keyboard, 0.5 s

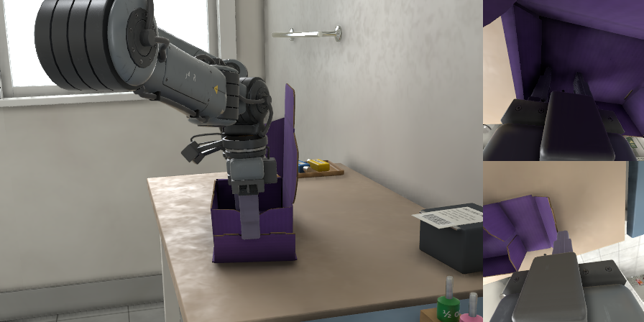R 6 308 893, 3 100 -3, 1 -3 -100, 0. L -6 367 1182, 6 100 0, 1 0 -100, 46. Base. Camera 1182, -1 21 98, 100 3 0

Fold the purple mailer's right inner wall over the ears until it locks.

R> f7 w32
